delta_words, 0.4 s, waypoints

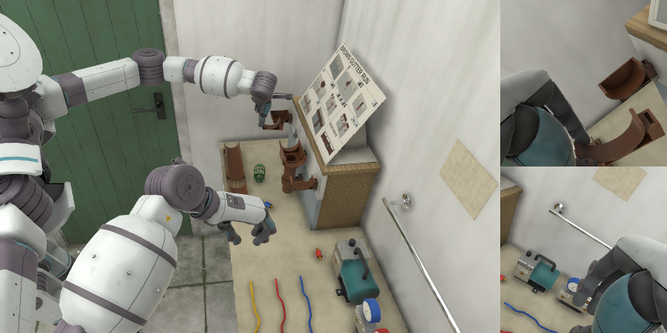R 2 665 506, 8 99 7, 99 -9 15, 24, tips 21 36 153, 34 80 154, 9 80 154. L 58 849 1249, -7 100 1, 5 1 -100, 8, tips 22 -36 153, 24 -75 155, 9 -56 78. Base. Camera 1161, 1 66 75, 100 -2 0

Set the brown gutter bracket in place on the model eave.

R right 0 tipaway 0t500500500i501500500m500499501 L right 55 down 8 away 6 tipaway 1 ccw 7 tipright 1 close 8t503480494i503520493m500500500 B500500500
